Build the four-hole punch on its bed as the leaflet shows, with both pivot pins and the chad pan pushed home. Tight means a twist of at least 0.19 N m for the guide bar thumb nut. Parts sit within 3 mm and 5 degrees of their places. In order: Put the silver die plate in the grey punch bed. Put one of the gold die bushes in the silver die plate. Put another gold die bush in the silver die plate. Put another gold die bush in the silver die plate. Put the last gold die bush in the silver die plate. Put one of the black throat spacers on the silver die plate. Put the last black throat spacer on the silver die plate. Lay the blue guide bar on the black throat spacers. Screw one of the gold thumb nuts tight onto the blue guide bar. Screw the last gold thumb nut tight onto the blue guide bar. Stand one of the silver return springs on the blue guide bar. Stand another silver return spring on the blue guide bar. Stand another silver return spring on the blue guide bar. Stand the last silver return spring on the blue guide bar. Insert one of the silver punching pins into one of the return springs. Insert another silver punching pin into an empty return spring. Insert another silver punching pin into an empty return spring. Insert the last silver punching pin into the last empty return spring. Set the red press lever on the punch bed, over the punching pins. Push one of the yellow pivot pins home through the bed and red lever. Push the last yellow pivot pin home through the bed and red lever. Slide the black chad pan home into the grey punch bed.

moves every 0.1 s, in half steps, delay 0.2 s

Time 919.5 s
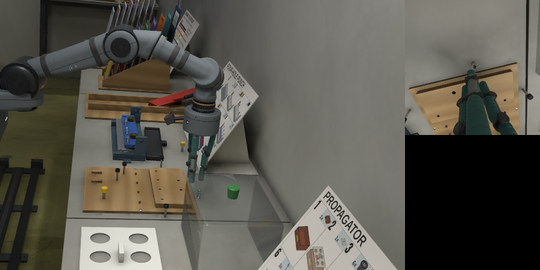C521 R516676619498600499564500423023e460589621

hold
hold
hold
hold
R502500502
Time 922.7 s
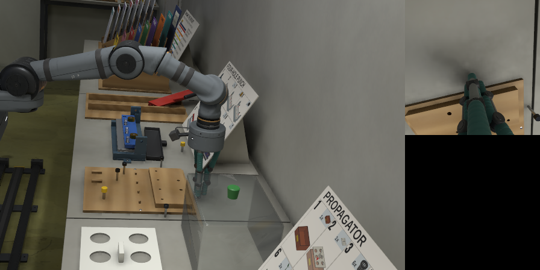C521 R519684618499600500564500423010e462593621

R454464577
R447478592e456454571
R444488596
R444492594
R447492592
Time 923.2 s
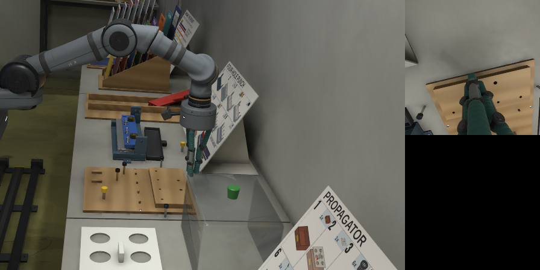C521 R509674636500600500564500423010e451580635

R446492594
R444490598
R444490598
R444492594
R445492592
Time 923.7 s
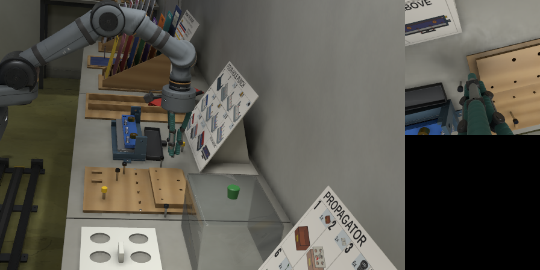C521 R494671662500600499564500423010e440573652

R446490594
R446490596
R446492596
R446492594
R446490594
